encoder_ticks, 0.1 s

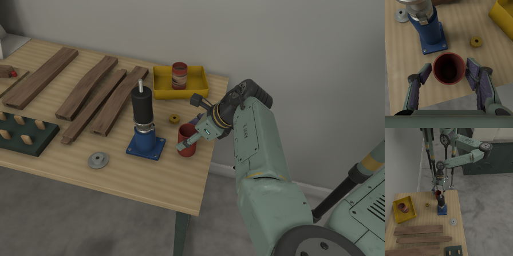R joints -35 94 100 137 128 71 -78, 614 -251 68, 47 -31 -83, -55 -84 0, 76. Torso joints 617. Base. Camera 691 218 625, -12 -66 -74, -99 10 8
1648,3112,3182,3610,3509,2853,1165,76,617,0,0,2048

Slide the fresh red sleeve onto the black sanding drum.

1656,3097,3205,3593,3534,2844,1166,74,617,0,0,2048
